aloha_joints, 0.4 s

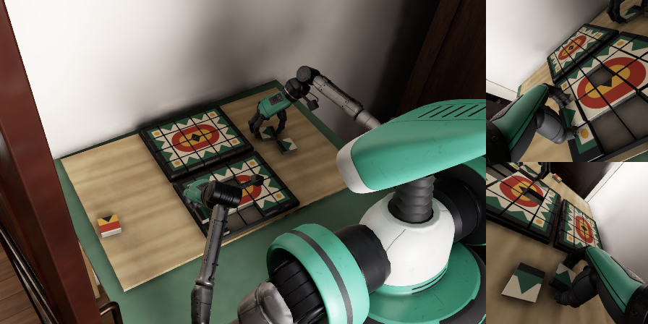R joints 74 17 -38 40 75 -77 -67, 677 -146 29, 2 2 -100, 28 96 2, 57, tips 15 10 124, 24 82 125, 6 83 125, -10 41 66, -21 39 60. L joints 23 36 -21 128 19 -87 36, 487 177 45, 3 -1 -100, -100 2 -3, 45, tips 15 -16 124, 23 -76 125, 6 -76 125, -10 -43 56, -22 -42 51. Torso joints 182. Base. Camera -202 570 1070, 56 -40 -72, -52 -85 7
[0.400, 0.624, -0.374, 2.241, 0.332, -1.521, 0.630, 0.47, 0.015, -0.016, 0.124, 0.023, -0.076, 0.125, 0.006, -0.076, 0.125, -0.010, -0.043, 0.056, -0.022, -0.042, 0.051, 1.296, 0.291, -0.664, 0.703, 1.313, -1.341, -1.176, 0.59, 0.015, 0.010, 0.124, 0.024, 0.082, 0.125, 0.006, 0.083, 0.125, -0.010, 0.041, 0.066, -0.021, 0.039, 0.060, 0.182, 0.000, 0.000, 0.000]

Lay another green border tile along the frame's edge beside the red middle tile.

[0.398, 0.624, -0.375, 2.236, 0.331, -1.518, 0.630, 0.31, 0.015, -0.022, 0.124, 0.023, -0.073, 0.125, 0.006, -0.073, 0.124, -0.010, -0.043, 0.056, -0.021, -0.042, 0.051, 1.297, 0.290, -0.665, 0.701, 1.313, -1.341, -1.176, 0.49, 0.015, 0.016, 0.124, 0.024, 0.077, 0.125, 0.006, 0.078, 0.125, -0.010, 0.041, 0.066, -0.021, 0.040, 0.060, 0.182, 0.000, 0.000, 0.000]
